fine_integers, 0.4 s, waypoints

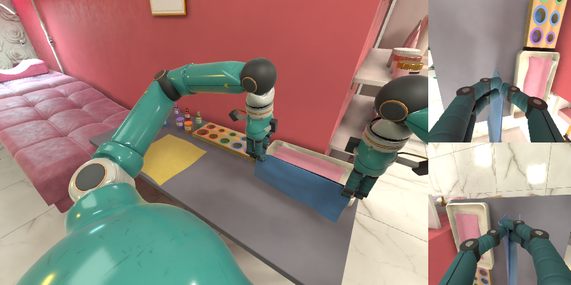R 470 -210 163, 28 0 -96, -96 0 -28, 0, tips 0 4 143, 12 13 148, -12 23 145. L 447 17 166, 26 -1 -96, 96 0 26, 0, tips 0 11 147, 12 -5 147, -12 -6 148. Base. Camera 15 -157 503, 65 52 -55, 61 -79 -2
47005,-21017,16271,-20696,20724,-2922,0,0,366,14322,1151,1309,14760,-1152,2347,14453,44727,1722,16648,20796,20681,2690,0,0,1057,14704,1152,-505,14703,-1151,-600,14782,0,0,0

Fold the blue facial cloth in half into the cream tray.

49585,-19141,16772,-20674,20679,-2984,99,0,1161,13891,1152,-209,14191,-1152,2309,14436,47961,3404,16588,20771,20638,2835,0,0,-735,13891,1151,594,14202,-1152,709,14180,1,-21,0
